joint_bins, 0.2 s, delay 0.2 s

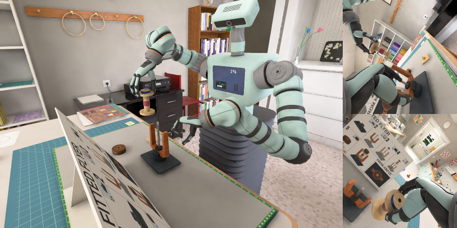R joints 117 42 -84 88 -128 93 -134, 559 -18 266, -2 -2 -100, 100 0 -2, 52, tips 13 5 105, 18 70 106, 4 70 105. L joints 34 33 -10 114 86 -79 -4, 511 113 115, 34 -29 -89, -38 83 -41, 23, tips 12 -15 104, 13 -64 105, 5 -36 62. Torso joints 248. Base. Camera 851 541 426, -55 -75 -37, -80 60 -3

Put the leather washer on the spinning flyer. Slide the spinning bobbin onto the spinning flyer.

129 123 128 124 127 128 129 117 128 128 128 128 128 128 128 128 128 125 129 134 123 137 131 145 72 128 128 128 128 128 128 128 128 128 128 128 128 128
